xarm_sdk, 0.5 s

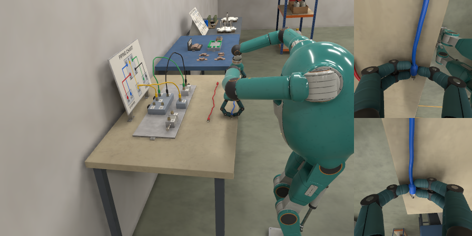R 344 -641 851, 1 -21 -98, 100 -3 1, 10, tips 0 -16 130, 12 10 130, -12 12 131. L 353 -139 851, 2 21 -98, -100 0 -2, 11, tips 0 16 130, 12 -11 129, -12 -12 131. Base. Camera 295 1249 1604, 22 -85 -48, -97 -21 -8
right.set_servo_cartesian([344.1, -641.5, 851.5, 179.3, 12.4, 88.3])
right.set_gripper_position(66)
right.move_thumb(0.0, -15.6, 129.9)
right.move_index(11.5, 10.3, 129.8)
right.move_middle(-11.5, 12.3, 130.7)
left.set_servo_cartesian([353.0, -139.5, 850.8, -179.0, 12.3, -89.7])
left.set_gripper_position(71)
left.move_thumb(0.0, 16.2, 129.5)
left.move_index(11.5, -11.3, 129.3)
left.move_middle(-11.5, -11.5, 130.9)
base.move(0.0, 0.0, 0.0)

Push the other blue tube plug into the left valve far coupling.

right.set_servo_cartesian([343.0, -642.5, 849.5, 179.5, 12.4, 88.4])
right.set_gripper_position(0)
right.move_thumb(0.0, 6.4, 114.0)
right.move_index(11.5, -6.8, 119.1)
right.move_middle(-11.5, -6.6, 119.4)
left.set_servo_cartesian([351.7, -139.4, 848.5, -179.2, 12.6, -89.7])
left.set_gripper_position(0)
left.move_thumb(0.0, -6.5, 113.8)
left.move_index(11.5, 5.0, 119.4)
left.move_middle(-11.5, 8.5, 119.1)
base.move(0.1, -0.1, 0.0)
